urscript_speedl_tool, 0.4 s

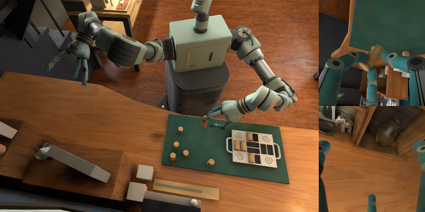R -411 582 493, -41 49 -77, -88 2 48, 142, tips 0 -82 147, 71 41 147, -71 41 147. L 185 750 351, -69 72 -1, 50 48 -72, 27, tips 0 26 147, 17 -9 148, -17 -9 148. Base. Camera 849, -5 87 50, 100 5 0

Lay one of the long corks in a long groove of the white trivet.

speedl(in_tool([0.000, 0.000, 0.000, 0.00, 0.00, 0.00]), a=5) # right
rq_move(0) # right
set_thumb([0.000, 0.000, 0.000]) # right
set_index([0.000, 0.000, 0.000]) # right
set_middle([0.000, 0.000, 0.000]) # right
speedl(in_tool([0.042, 0.160, -0.127, 0.05, 0.06, 1.56]), a=5) # left
rq_move(233) # left
set_thumb([0.000, 0.000, 0.000]) # left
set_index([0.000, 0.000, 0.000]) # left
set_middle([0.000, 0.000, 0.000]) # left
set_base([0.000, 0.000, 0.000])
